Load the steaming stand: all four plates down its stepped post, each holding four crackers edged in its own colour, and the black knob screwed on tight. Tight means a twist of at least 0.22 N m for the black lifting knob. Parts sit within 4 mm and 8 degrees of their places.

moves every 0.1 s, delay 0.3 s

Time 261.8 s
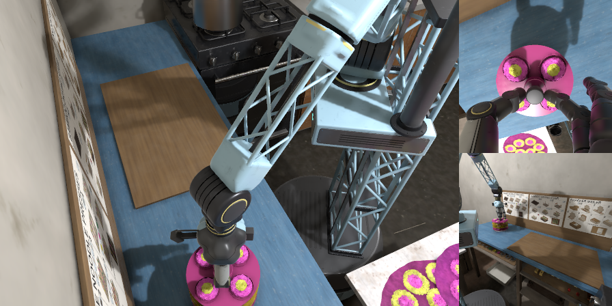C548 R488696339499600501471499596034t500469676i530594677m500527678r470595676e550544390

R500500500499447500500t500500499i500517491m500501500r500516491
R500500501500447499500i500523486m500501500r500522487
R500500500500446499500t500501500i500520487m500501500r500518488
R500500500500446500500i500513490r500514490
R500499500500447500500i500508493r500509493
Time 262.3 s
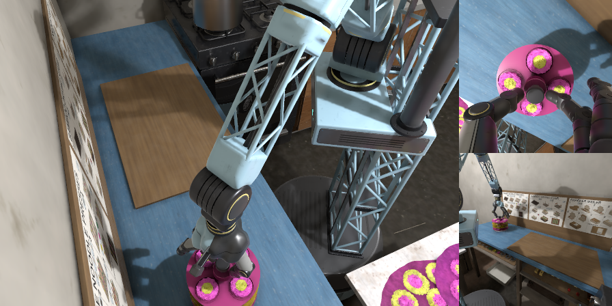C548 R488696339500600500405500530039t500467676i530613667m500529678r470613667e539542399

R500499500500447499500r500506495
R500500500500447499500i500503497
R500500501500447499500
R501500500500447499500i500501499r500503497
R500500500499448500500
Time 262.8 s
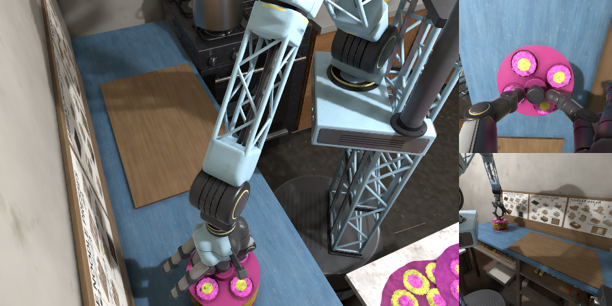C548 R488696339500600500422500437039t500468676i530623658m500530678r470622659e528542407

R500500500499449500500i500501500
R500500501500450500500
R500500500500450500500
R500500500500449499500
R500500500500449499500
